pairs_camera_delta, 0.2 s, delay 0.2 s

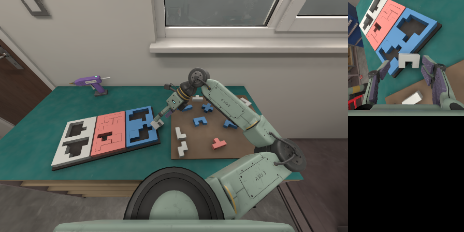R -59 0 562, -63 58 52, 42 -31 85, 77. Base. Head 0 50. Camera 517, 0 -64 -77

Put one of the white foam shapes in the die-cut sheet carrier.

position x=+7 y=+4 z=+9 rotation rx=-0.5 ry=-0.8 rz=+1.3 | base forward=+0 left=+0 turn_left=+0.0 | head pan=+0.1 tilt=-0.1
